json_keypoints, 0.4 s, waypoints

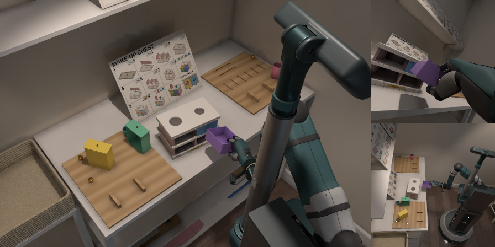R 119 547 883, -7 72 -69, 35 67 65, 0, tips 16 39 122, 23 53 116, 4 53 112. Base. Camera -447 -175 1980, 32 61 -73, 89 -46 0
{"arm": {"points": [127.7, 460.7, 966.0, 115.4, 539.8, 876.1, 122.3, 553.3, 889.2], "thumb": [15.7, 38.6, 121.8], "index": [23.4, 53.1, 115.9], "middle": [4.1, 53.0, 111.5]}, "base": [0.0, 0.0, 0.000]}

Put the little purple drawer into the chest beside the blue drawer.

{"arm": {"points": [105.6, 447.5, 890.5, 110.3, 538.7, 812.0, 113.2, 550.2, 828.1], "thumb": [20.7, 68.4, 106.0], "index": [20.7, 42.9, 111.8], "middle": [5.4, 44.3, 108.0]}}
